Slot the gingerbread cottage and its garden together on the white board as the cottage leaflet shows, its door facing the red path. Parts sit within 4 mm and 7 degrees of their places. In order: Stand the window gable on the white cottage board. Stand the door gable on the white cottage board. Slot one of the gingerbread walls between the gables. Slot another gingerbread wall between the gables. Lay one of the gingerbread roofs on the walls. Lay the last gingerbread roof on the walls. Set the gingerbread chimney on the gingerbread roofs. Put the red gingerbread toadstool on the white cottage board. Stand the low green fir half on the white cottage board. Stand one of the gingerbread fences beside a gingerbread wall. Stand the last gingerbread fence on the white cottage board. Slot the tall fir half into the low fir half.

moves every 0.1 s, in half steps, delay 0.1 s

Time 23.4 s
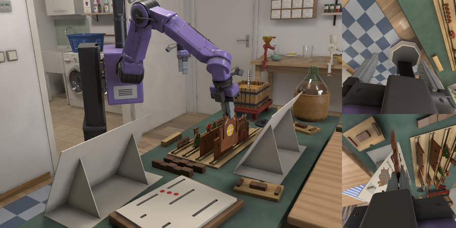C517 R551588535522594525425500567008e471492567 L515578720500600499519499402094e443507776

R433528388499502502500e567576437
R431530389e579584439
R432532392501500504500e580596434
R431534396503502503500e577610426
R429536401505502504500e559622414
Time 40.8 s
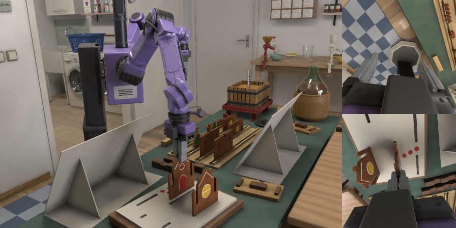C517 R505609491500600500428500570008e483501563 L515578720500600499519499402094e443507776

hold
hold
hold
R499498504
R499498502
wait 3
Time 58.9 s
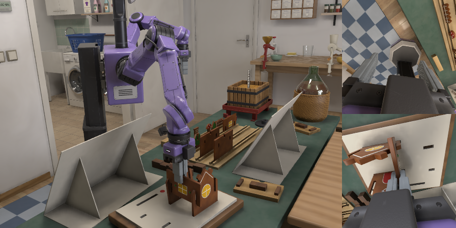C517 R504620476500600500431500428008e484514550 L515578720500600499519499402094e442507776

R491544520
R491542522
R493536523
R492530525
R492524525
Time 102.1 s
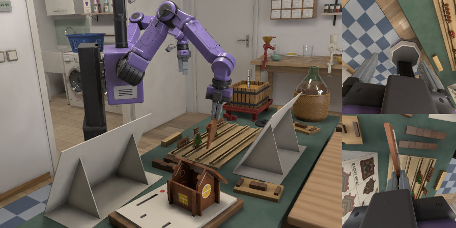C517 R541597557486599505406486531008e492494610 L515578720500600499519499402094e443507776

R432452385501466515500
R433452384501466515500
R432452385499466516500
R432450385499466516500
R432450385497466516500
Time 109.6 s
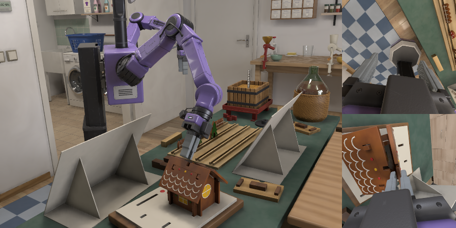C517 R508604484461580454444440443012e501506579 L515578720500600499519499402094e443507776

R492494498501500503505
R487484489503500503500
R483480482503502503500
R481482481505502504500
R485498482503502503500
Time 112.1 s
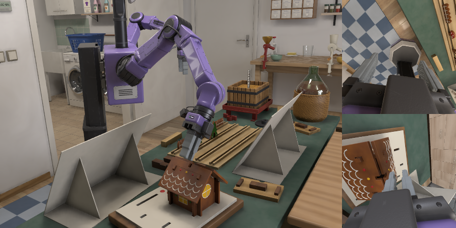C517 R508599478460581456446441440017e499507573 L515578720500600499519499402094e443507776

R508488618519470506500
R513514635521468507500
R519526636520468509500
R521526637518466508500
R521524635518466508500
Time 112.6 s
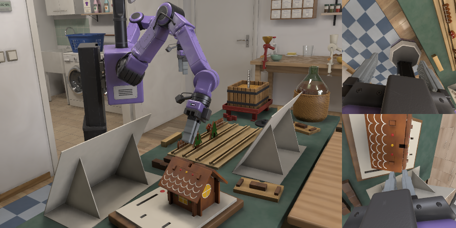C517 R511598502466585459464448423017e493496587 L515578720500600499519499402094e443507776

R521524637518466508500
R521524637520466509500e511508499
R523524638520466511500e512510495
R523524638520466511500e516512495
R523524638517466512500e523516495
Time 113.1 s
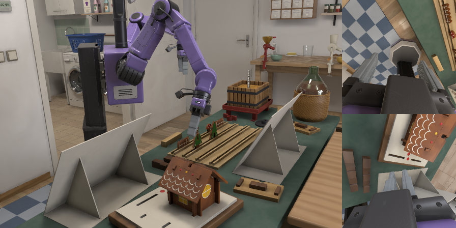C517 R516603531471587462488457411017e488491600 L515578720500600499519499402094e443507776

R520524639517466512500
R519524641517466514500
R519522641517468514500
R519524641517468514500
R520524639514466515500
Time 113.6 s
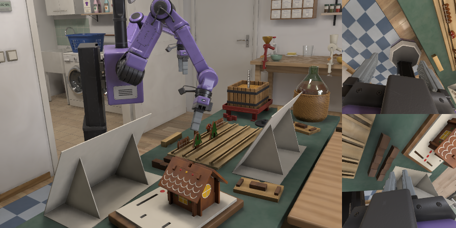C517 R520608558471588463515466407017e486490609 L515578720500600499519499402094e443507776

R519524641514466515500
R519522641513466517500
R519522641513468517500
R519522641513468517500
R519524641512468516500
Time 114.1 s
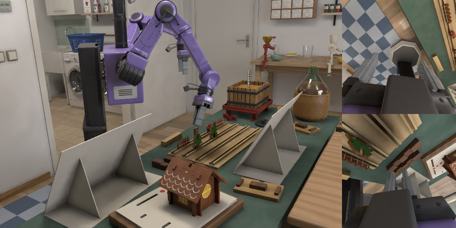C517 R524612586469588463541477412017e488492617 L515578720500600499519499402094e443507776

R520524639511466518500
R518522638508466520500
R518522638508466520500
R518522638506468519500
R518524634506468519500e563570514
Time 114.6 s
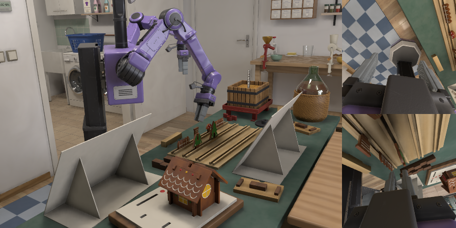C517 R529617614467585459564489424017e494500626 L515578720500600499519499402094e443507776

R512530624505470518500e569576501
R507538603503472516500e566576496
R499542563503482511500e556564489
R489540526503490505500e544546483
R490528505
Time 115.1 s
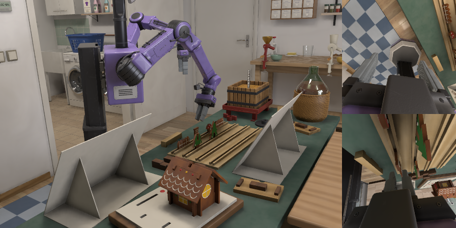C517 R531624635465582454579499438017e502513633 L515578720500600499519499402094e443507776

hold
hold
R497500503
hold
hold
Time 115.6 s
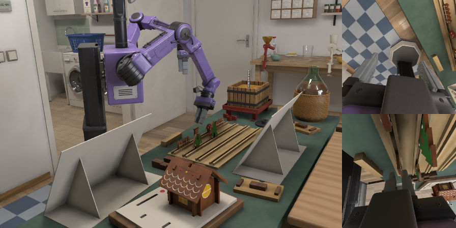C517 R530627635465582454579500439017e503514633 L515578720500600499519499402094e443507776

hold
hold
R498500508
R499500508
hold
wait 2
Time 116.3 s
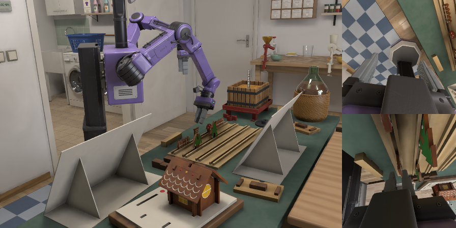C517 R530627635465582454579500439017e503514633 L515578720500600499519499402094e443507776

R498500506500500500492
hold
hold
R497500503
hold
hold
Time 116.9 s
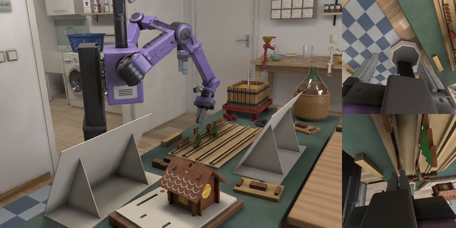C517 R530627635465582454579500439008e503515633 L515578720500600499519499402094e443507776

hold
R498498506500500500503
R498498506500500500503
R498500506500500500497
hold
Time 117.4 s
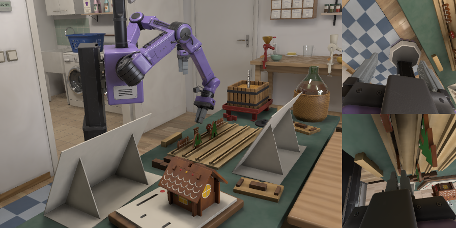C517 R530627635465582454579500439004e503515633 L515578720500600499519499402094e443507776

hold
hold
R499500504500500500513
hold
hold
hold
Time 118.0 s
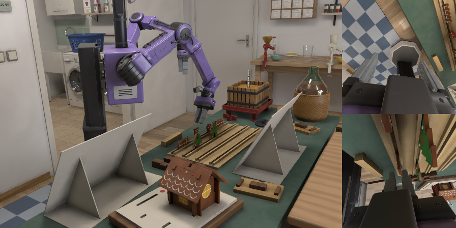C517 R530627635465582454579500439018e503515633 L515578720500600499519499402094e443507776

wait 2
R492510498
R489520490
R484530484
R484532484
R485530487
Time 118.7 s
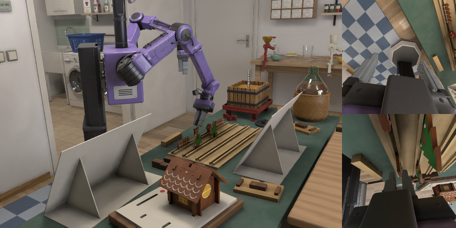C517 R528630633465582454579500439018e504516633 L515578720500600499519499402094e443507776

R489524490
R491516495
hold
hold
hold
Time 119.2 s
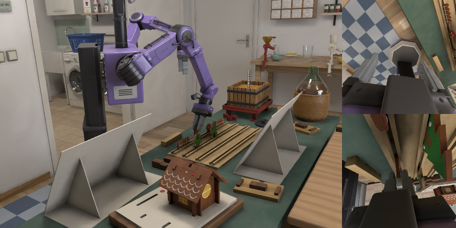C517 R526635630465582454579500439018e505518633 L515578720500600499519499402094e443507776

R498500506500500500491
hold
hold
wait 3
R498484506
R499468504
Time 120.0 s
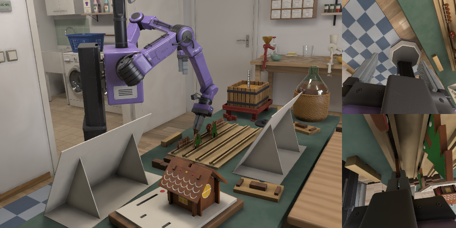C517 R526635630465582454579500439008e505518633 L515578720500600499519499402094e443507776

R499448504
R498436499
R495414488
R495400471
R491400443
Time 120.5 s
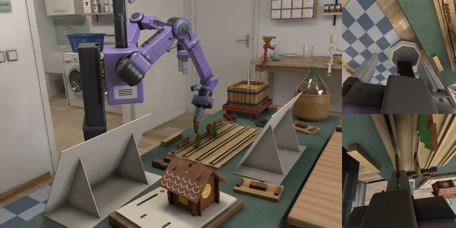C517 R526621629465582454579499439008e501509630 L515578720500600499519499402094e443507776

R489410417502502501500
R486432394
R486452382499504502500
R486466376e503482400
R484472373497504501500
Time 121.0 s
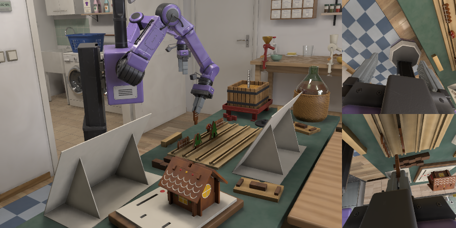C517 R525605608464582456578500438008e491494617 L515578720500600499519499402094e443507776

R484474373
R483474370500502500500
R485474371500502500500
R485474371
R485474371497502501500e504512409
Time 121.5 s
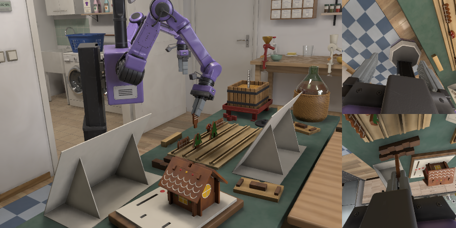C517 R522599579463582457577500436008e484488601 L515578720500600499519499402094e443507776

R485472371497502501500
R483472370497504501500
R484472369
R484474369498502499500e524524440
R484474369498502499500e539526464
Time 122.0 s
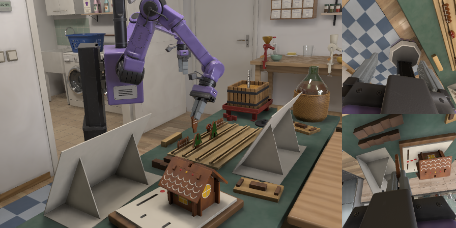C517 R520594551462582458575501434008e477486588 L515578720500600499519499402094e443507776

R484472369e554530482
R486470369497502501500e569538482
R486468369e574544472
R486468367e567550444
R484470367496500499500e558554420
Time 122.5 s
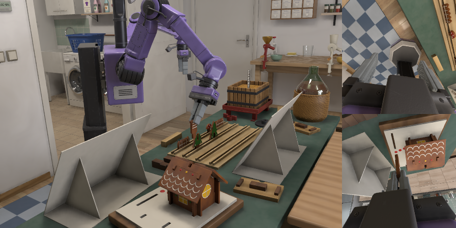C517 R517588522460582459573502432008e479487588 L515578720500600499519499402094e442507776

R484472367496502499500e560562412
R484470369e559568403
R484474373497502501500
R482494387
R482520408499500504500
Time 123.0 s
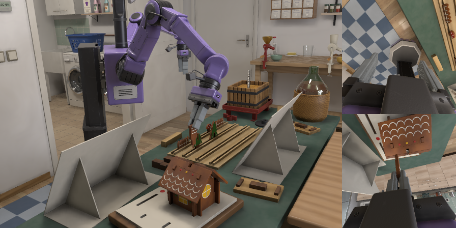C517 R515583494460582460571501430008e482492578 L515578720500600499519499402094e442507776

R486538441
R490542472
R496530494
hold
hold
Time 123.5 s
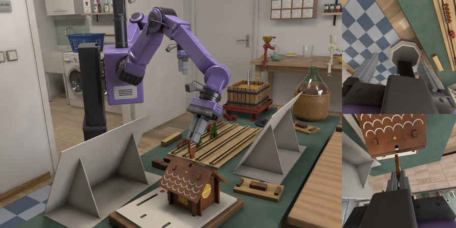C517 R514589482459582460571501430008e486498569 L515578720500600499519499402094e443507776

hold
hold
hold
hold
hold
R492508512
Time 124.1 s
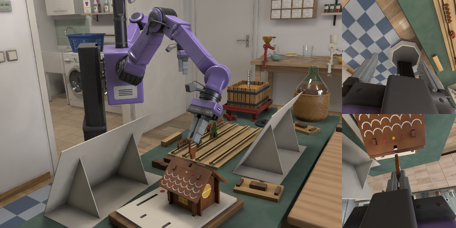C517 R514589482459582459571501430008e486499569 L515578720500600499519499402094e443507776

hold
hold
R491508514
hold
hold
R491514514
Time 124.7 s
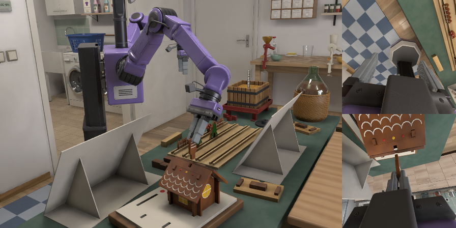C517 R514589482459582459571501430008e486499569 L515578720500600499519499402094e443507776

R489520513
hold
R491514514
hold
R493506515
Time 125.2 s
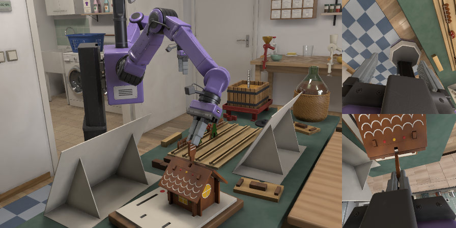C517 R513591482459582459571501430008e486499568 L515578720500600499519499402094e443507776

hold
hold
hold
R494508513
hold
hold
hold
R492508512
hold
hold
R494508513
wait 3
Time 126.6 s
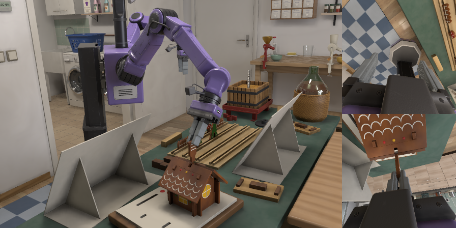C517 R514592482459582459571501430008e487500568 L515578720500600499519499402094e443507776

R491512514
R491516514
R491518514
R492516512
R492514512
hold
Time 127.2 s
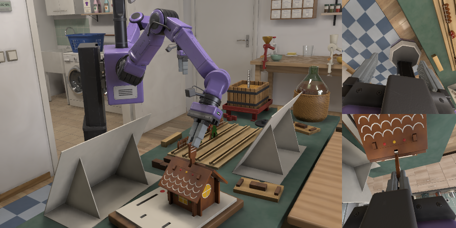C517 R514593482459582459571501430008e487500568 L515578720500600499519499402094e443507776

hold
hold
R491516514
R491524514
R491532514
R492534512
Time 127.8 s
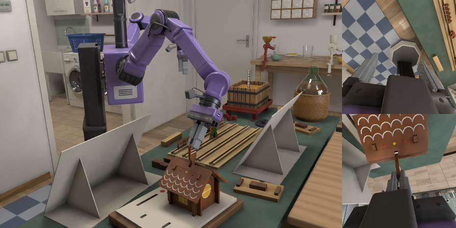C517 R514595482459582459571501430008e488501567 L515578720500600499519499402094e443507776

R492532512
R492528512
R491524514
R491522514
hold
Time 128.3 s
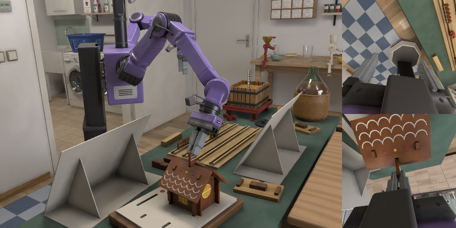C517 R514600482459582459571501430008e490503566 L515578720500600499519499402094e443507776

hold
hold
R491508514502500501509
hold
R491508514
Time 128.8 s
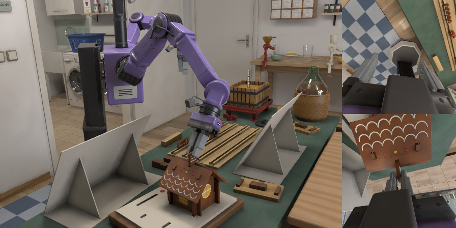C517 R514601482459582459571500430017e490504566 L515578720500600499519499402094e443507776

R493508515501498503500
hold
hold
R491506514
hold
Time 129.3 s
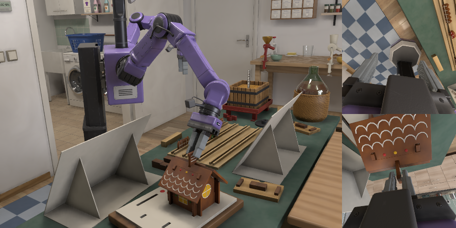C517 R514601482460582459571500430017e490504566 L515578720500600499519499402094e443507776

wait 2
R500492521
R508476532
R519468557502498501500
R523470583
R526486609504498499500
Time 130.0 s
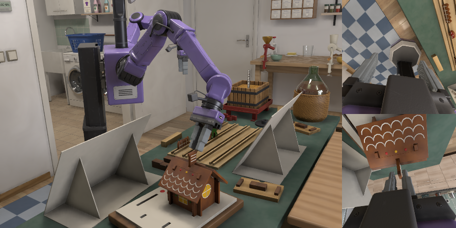C517 R516597485460582459571499430017e490501569 L515578720500600499519499402094e443507776

R524504628505496497500e528512517
R521518637505496497500e530514518
R519524641505498497500
R522522640505498497500
R524520640506498496500
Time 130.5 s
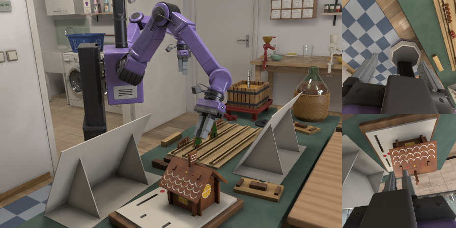C517 R522598513463584460573499431017e489494582 L515578720500600499519499402094e443507776

R524520640508496496500
R524522640
R524522640506498496500
R524522640506498496500
R524520640508498496500
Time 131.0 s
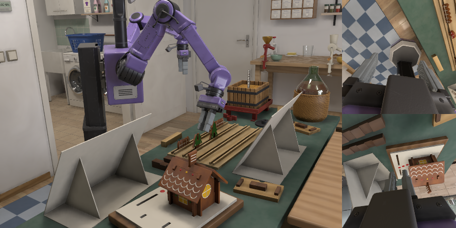C517 R527602541466586462574499433017e490492596 L515578720500600499519499402094e443507776

R523520642508498496500
R523520642508498496500
R523520642508496496500
R523520642508496496500
R525520643506498494500
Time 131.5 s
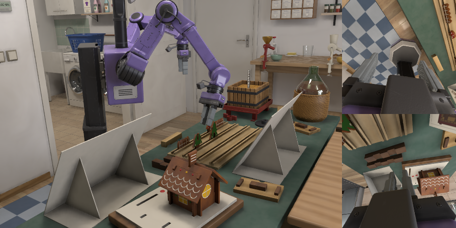C517 R532606570469588464575500434017e490492609 L515578720500600499519499402094e443507776

R525520643506498494500
R525520643508498496500
R525520645508498496500
R525520645508498496500
R523520642508498496500
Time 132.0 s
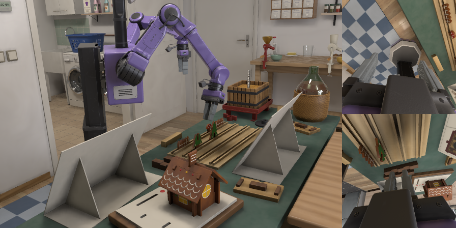C517 R538611599472590466577499436017e492496620 L515578720500600499519499402094e443507776

R523518642508498496500
R523518642508498496500
R523520642508496496500e554552501
R523520642508496494500e563556489
R524520640e564560483
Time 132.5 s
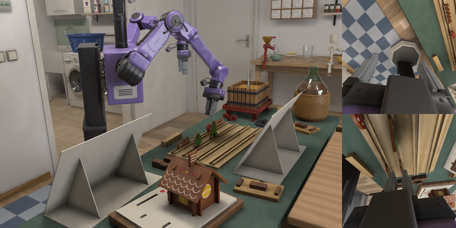C517 R543615628475592469578500438017e494503630 L515578720500600499519499402094e443507776

R525522636506498496500e568570486
R523528631506498496500e567576488
R514548606506500496500e565580487
R504568573506500496500e556578491
R495572536
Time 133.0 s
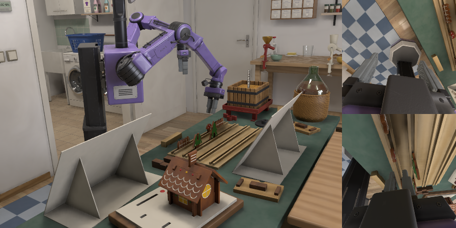C517 R547620653478593471579500439017e503515634 L515578720500600499519499402094e443507776

R492560512
R493536502
hold
hold
hold
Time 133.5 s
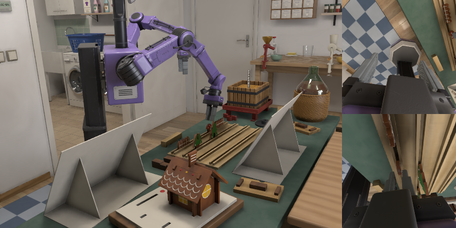C517 R546632656479594472579500439017e506522636 L515578720500600499519499402094e443507776

hold
hold
hold
R499498504
hold
hold
R499498504500500500492
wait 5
R496500505500500500503
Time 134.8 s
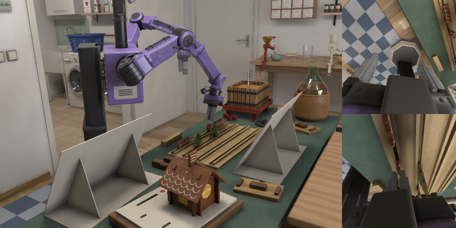C517 R547631656479594473579500439008e506522636 L515578720500600499519499402094e443507776

R496500505500500500503
R497500503500500500496
hold
hold
hold
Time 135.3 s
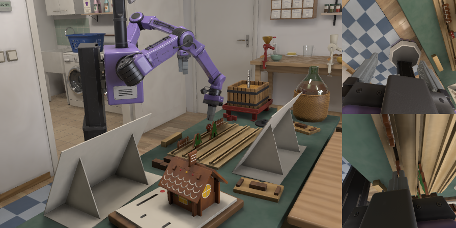C517 R546631656479594472579500439004e506522636 L515578720500600499519499402094e443507776

hold
hold
R498500506500500500505
hold
hold
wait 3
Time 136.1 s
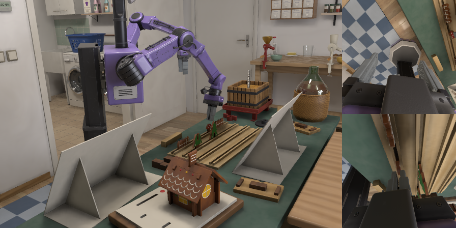C517 R547631656479594472579500439008e506522636 L515578720500600499519499402094e443507776

R497500503500500500509
hold
hold
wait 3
R496510501
R492524498
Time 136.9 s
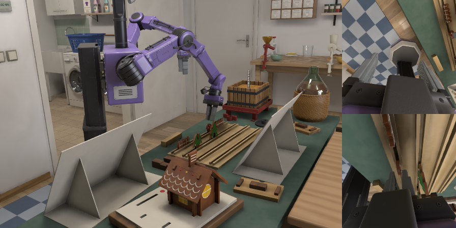C517 R546631656479594472579500439017e506522636 L515578720500600499519499402094e443507776

R489534494500498500500
R490536492
R489534494
R491528495
hold
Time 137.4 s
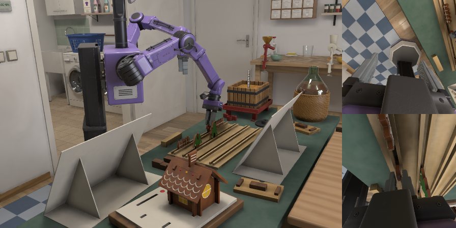C517 R545638654479594472579500439017e507525636 L515578720500600499519499402094e443507776

R496508501
hold
hold
hold
R498500506501500498492
hold
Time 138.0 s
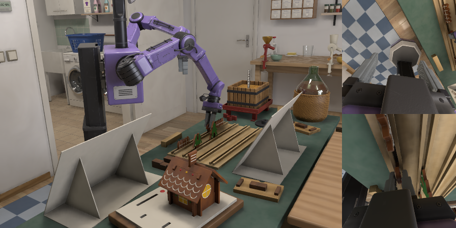C517 R545640654479594472580500439017e508526637 L515578720500600499519499402094e443507776

hold
R497498503
hold
hold
hold
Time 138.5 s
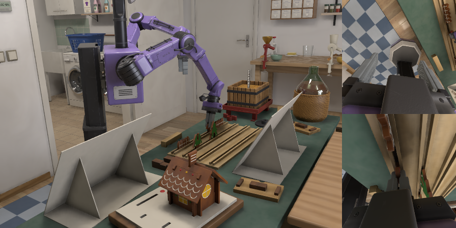C517 R545640654480594472579499439008e508526637 L515578720500600499519499402094e443507776

R499484504
R499468504
R497448503
R496432499
R490414484
R486400464
